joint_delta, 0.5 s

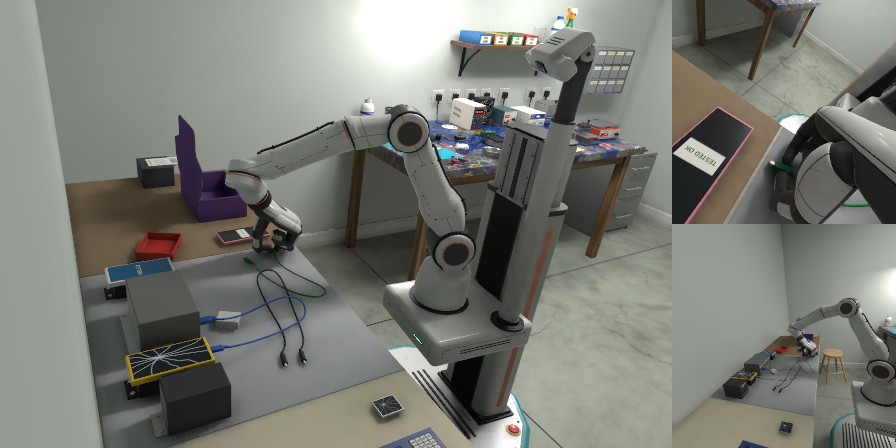R joints 17 22 94 -53 110 124, 496 -230 -2, 13 -8 -99, -98 -16 -11, 3, tips 24 49 154, 26 83 156, 9 63 92, -14 59 82, -31 58 74. Torso joints 291. Base. Camera 868 1001 727, -38 -82 -44, -92 38 8

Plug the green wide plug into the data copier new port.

R516474515527484484503t500500500i499506501m500498512r500498511l501498508 B500500500
